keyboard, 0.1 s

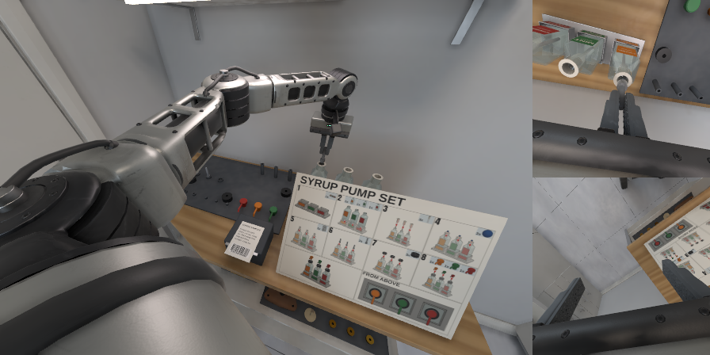R 434 116 -48, 0 100 0, -71 0 70, 110. L 197 309 518, 6 99 14, -92 0 40, 8. Base. Head 44 40. Camera 548, 0 64 77, 100 0 0

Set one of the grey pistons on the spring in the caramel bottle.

L> f1 x2
